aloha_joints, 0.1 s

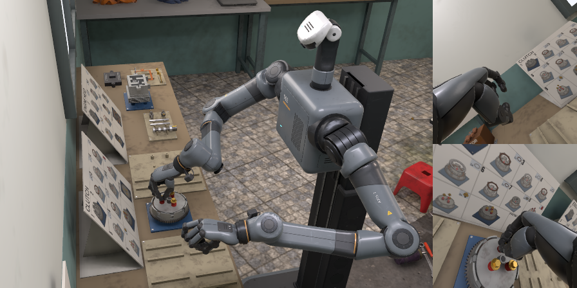R joints 43 31 -64 108 12 -98 95, 555 -37 94, 6 -1 -100, 92 -40 6, 0, tips 15 38 123, 23 47 123, 6 60 126, -13 42 58. L joints -24 56 -3 129 -6 -19 57, 528 308 198, 64 -12 -75, -74 14 -66, 13, tips 17 -26 108, 26 -67 110, 6 -44 75, -13 -40 67. Torso joints 711. Base. Camera 732 1221 1154, -23 -80 -55, -97 25 4
[-0.417, 0.981, -0.057, 2.248, -0.102, -0.325, 0.995, 0.14, 0.017, -0.026, 0.108, 0.026, -0.067, 0.110, 0.006, -0.044, 0.075, -0.013, -0.040, 0.067, 0.759, 0.546, -1.116, 1.883, 0.213, -1.714, 1.661, 0.00, 0.015, 0.038, 0.123, 0.023, 0.047, 0.123, 0.006, 0.060, 0.126, -0.013, 0.042, 0.058, 0.711, 0.000, 0.000, 0.000]

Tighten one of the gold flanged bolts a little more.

[-0.414, 0.982, -0.059, 2.250, -0.103, -0.330, 0.995, 0.14, 0.017, -0.026, 0.108, 0.026, -0.067, 0.109, 0.006, -0.044, 0.075, -0.013, -0.040, 0.066, 0.753, 0.543, -1.115, 1.875, 0.218, -1.725, 1.670, 0.00, 0.020, 0.064, 0.112, 0.023, 0.038, 0.119, 0.006, 0.042, 0.118, -0.013, 0.043, 0.057, 0.711, 0.000, 0.000, 0.000]
